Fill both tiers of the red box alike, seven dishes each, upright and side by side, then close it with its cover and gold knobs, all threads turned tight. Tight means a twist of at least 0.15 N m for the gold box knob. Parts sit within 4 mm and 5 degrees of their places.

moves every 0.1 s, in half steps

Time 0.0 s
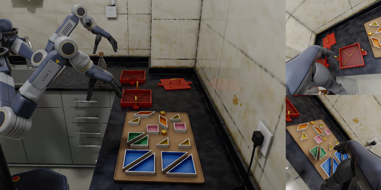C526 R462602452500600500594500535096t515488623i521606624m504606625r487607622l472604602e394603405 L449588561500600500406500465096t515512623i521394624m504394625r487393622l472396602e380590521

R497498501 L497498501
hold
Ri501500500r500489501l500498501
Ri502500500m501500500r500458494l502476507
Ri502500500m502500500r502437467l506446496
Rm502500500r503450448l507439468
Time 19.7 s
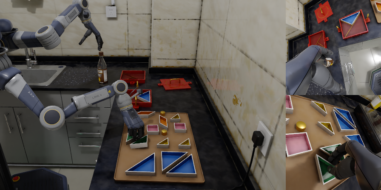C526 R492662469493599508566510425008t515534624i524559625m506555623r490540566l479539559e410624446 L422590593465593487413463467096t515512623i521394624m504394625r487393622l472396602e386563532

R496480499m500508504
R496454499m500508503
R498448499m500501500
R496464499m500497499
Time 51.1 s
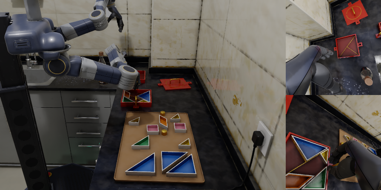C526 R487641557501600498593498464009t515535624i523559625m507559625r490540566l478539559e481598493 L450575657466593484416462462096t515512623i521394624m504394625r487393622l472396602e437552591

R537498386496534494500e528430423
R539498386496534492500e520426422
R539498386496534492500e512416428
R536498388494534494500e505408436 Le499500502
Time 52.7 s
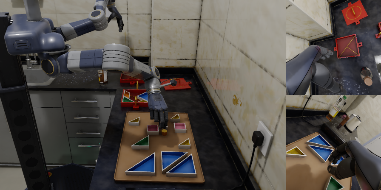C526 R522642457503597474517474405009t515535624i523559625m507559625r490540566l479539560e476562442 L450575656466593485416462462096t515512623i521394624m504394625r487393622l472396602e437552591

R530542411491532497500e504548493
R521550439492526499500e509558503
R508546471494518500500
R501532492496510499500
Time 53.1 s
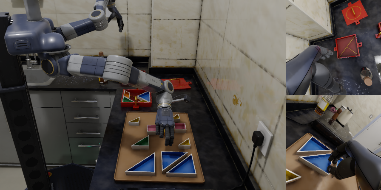C526 R526652443498595469498469405009t515535624i523559625m507559625r490540566l479539560e477572442 L450575656466593485416462462096t515512623i521394624m504394625r487393622l472396602e437552591

hold
hold
hold
hold
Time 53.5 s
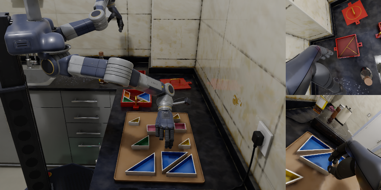C526 R526654443498595468496468405009t515535624i523559625m507559625r490540566l479539560e477574442 L450575656466593485416462462096t515512623i521394624m504394625r487393622l472396602e437552590

hold
hold
R499498504
hold
hold
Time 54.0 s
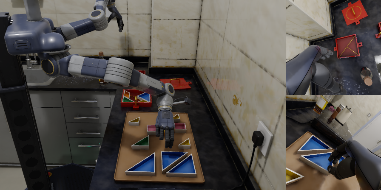C526 R527654443498595468496468405009t515535624i523559625m507559625r490540566l479539560e478574443 L450575656466593485416462462096t515512623i521394624m504394625r487393622l472396602e437552591

R497502501
R496518501
R496532501
R497536501501500498500
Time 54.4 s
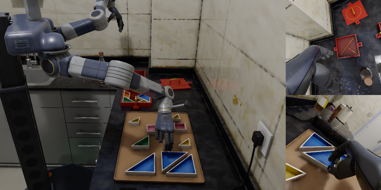C526 R526659443498595468496468405009t515535624i523559625m507559625r490540566l479539560e478577443 L450575656466593485416462462096t515512623i521394624m504394625r487393622l472396602e437552591

R498532499
R498524499
R497516501
R497508501
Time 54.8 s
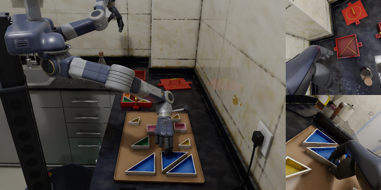C526 R526664443499595468496468405009t515535624i523559625m507559625r490540566l479539560e478581444 L450575656466593485416462462096t515512623i521394624m504394625r487393622l472396602e437552591

hold
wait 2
Rt500504500i500497500m500495500
hold
Ri500497500m500495500
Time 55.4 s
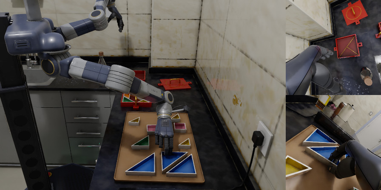C526 R526664443499595469496468405003t515537624i523557625m507555625r490540566l479539560e478581444 L450575656466593485416462462096t515512623i521394624m504394625r487393622l472396602e437552591

Rt500503500i500496500m499500500
Rt500500501
Rt500499500i500496500
Rt500504498i500499499m500496498
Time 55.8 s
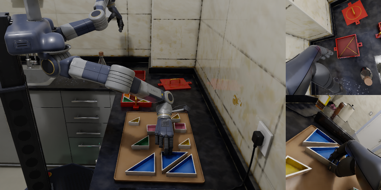C526 R526664443499595469496468405002t515538625i524554626m506555625r490540566l479539560e478581444 L450575656466593485416462462096t515512623i521394624m504394625r487393622l472396602e437552591

Rt501513495i499496498m500493497r500501498l500500498
Rt502520493i498493497m500490496r500500497l501500497
Rt502519493i498492497r500500497
Rr500500497l501501497
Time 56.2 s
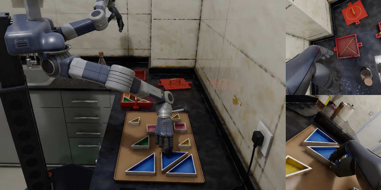C526 R526664444499595469496469405000t515541624i523554625m507554625r490540562l479540556e478581444 L450575656466593485416462462096t515512623i521394624m504394625r487393622l472396602e437552591

Ri498491496m499490495r500500497
Rr500500497l500500498
Rm498490495r500500497l500500498
R498486499
R498466499r500501497l500501498e502474501
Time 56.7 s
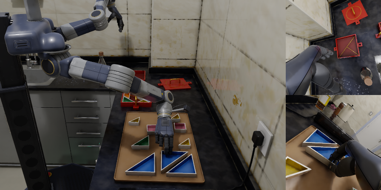C526 R526662443499595469496469405000t515541624i523554625m506553625r491540559l479540553e478581444 L450575656466593485416462462096t515512623i521394624m504394625r487393622l472396602e437552591

R498448518500490500500
R500438551498472499500
R500446582498456499500r499501499l500501499
R502468606500448500500e512470532
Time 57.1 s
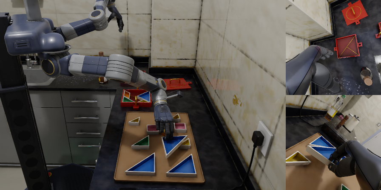C526 R527651456506595469519468407000t515541624i523554625m506553625r490541557l478541552e478571445 L450575656466593485416462462096t515512623i521394624m504394625r487393622l472396602e437552591

R502486619500444500500e518480546
R501494623500444500500r500502499l500500499e519490551
R497498621500444500500e517496550
R493498620500444500500e515496549
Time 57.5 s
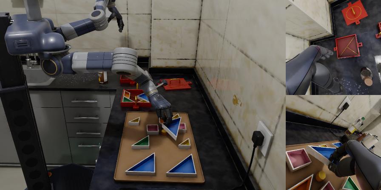C526 R528651483518595474556468423000t515541624i523554625m506553625r490543556l478542551e482568455 L450575656466593485416462462096t515512623i521394624m504394625r487393622l472396602e437552591

R485498618500444500500e513496549
R481498618501444498500e510492550
R477498619501444498500e509494549
R471498617500444500500e507496549
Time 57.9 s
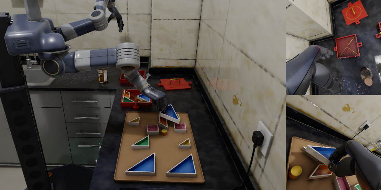C526 R524650510528595484583468454000t515541624i523554625m506553625r490543556l478542551e484567466 L450575656466593485416462462096t515512623i521394624m504394625r487393622l472396602e437552590

R463498614502444501500e505496542
R456500610502444501500e503496541
R451498608500444500500e502496545
R447498607500444500500e501498540
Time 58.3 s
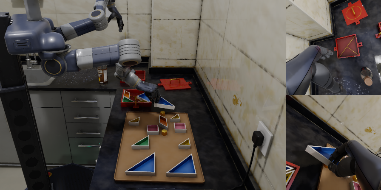C526 R515650535531595496595468492000t515541624i523554625m506553625r490543556l478542551e485565475 L450575656466593485416462462096t515512623i521394624m504394625r487393622l472396602e437552590

R441498605503444499500e500498538
R436500601502444501500e498498537
R433498598500444500500e498498537
R431498597502444501500e497500535
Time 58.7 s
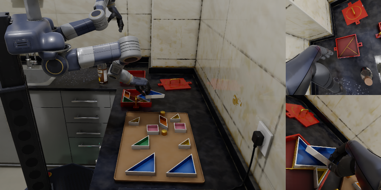C526 R501651558530595510589469532000t515541624i523554625m506553625r490543556l478542551e485565484 L450575656466593485416462462096t515512623i521394624m504394625r487393622l472396602e437552590

R431500593502444501500e495502534
R432502587502448501500e495504534
R442506571502456501500e497508527
R458510549502468501500e497512520
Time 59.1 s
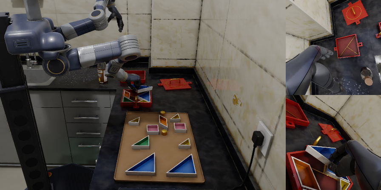C526 R488652576524595520572469562000t515541624i523554625m506553625r490543556l478542551e484565492 L450575656466593485416462462096t515512623i521394624m504394625r487393622l472396602e437552590

R478510526503482499500
R493504508503492499500
R498500499
R499498497
